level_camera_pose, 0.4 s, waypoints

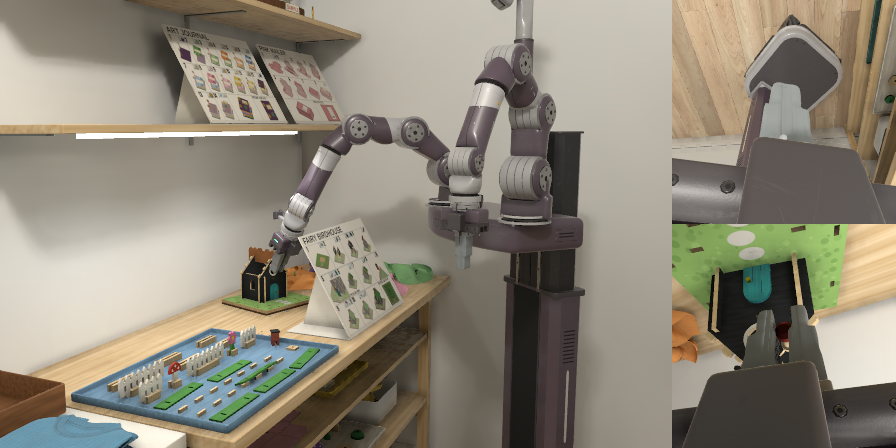R -180 416 2023, -36 87 35, -68 2 -73, 13. L 281 298 1481, 0 100 0, -76 0 65, 0. Base. Camera 550, 0 14 99, 100 1 0
R455604756464587535432502427013 L570575620500600500424500565000 B500500500

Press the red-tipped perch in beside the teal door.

R459616764464586535432501427000
